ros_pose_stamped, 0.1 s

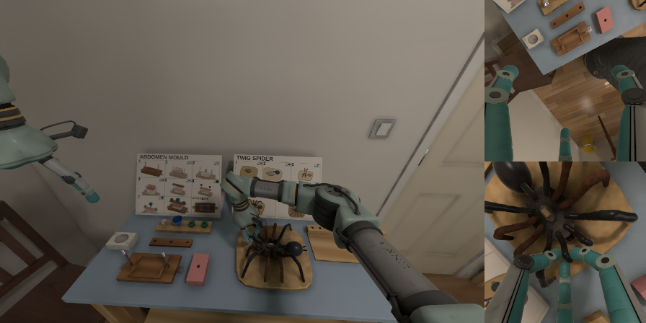R 512 -27 76, -6 -25 -97, -27 94 -22, 13, tips 0 -14 146, 14 8 147, -12 6 146. L 368 400 396, 0 0 -100, 0 -100 0, 142, tips 0 82 147, 71 -41 147, -71 -41 147. Base. Camera 117 4 627, 87 1 -50, 1 -100 0
right_pose: {position: {x: 0.5120, y: -0.0272, z: 0.0764}, orientation: {x: 0.131, y: -0.983, z: 0.121, w: 0.048}}
right_gripper: {position: 0.0131}
right_thumb: {thumb_x: 0.0000, thumb_y: -0.0142, thumb_z: 0.1465}
right_index: {index_x: 0.0140, index_y: 0.0081, index_z: 0.1468}
right_middle: {middle_x: -0.0119, middle_y: 0.0060, middle_z: 0.1461}
left_pose: {position: {x: 0.3679, y: 0.4002, z: 0.3959}, orientation: {x: 1.000, y: 0.001, z: -0.001, w: 0.000}}
left_gripper: {position: 0.1421}
left_thumb: {thumb_x: 0.0000, thumb_y: 0.0820, thumb_z: 0.1466}
left_index: {index_x: 0.0711, index_y: -0.0410, index_z: 0.1465}
left_middle: {middle_x: -0.0711, middle_y: -0.0410, middle_z: 0.1465}
base: {forward: 0.0000, left: 0.0000, turn_left: 0.000}

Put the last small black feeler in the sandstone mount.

right_pose: {position: {x: 0.5120, y: -0.0270, z: 0.0757}, orientation: {x: 0.131, y: -0.983, z: 0.119, w: 0.048}}
right_gripper: {position: 0.0004}
right_thumb: {thumb_x: 0.0000, thumb_y: -0.0123, thumb_z: 0.1461}
right_index: {index_x: 0.0104, index_y: 0.0057, index_z: 0.1450}
right_middle: {middle_x: -0.0106, middle_y: 0.0063, middle_z: 0.1458}
left_pose: {position: {x: 0.3679, y: 0.4001, z: 0.3959}, orientation: {x: 1.000, y: 0.000, z: -0.001, w: 0.000}}
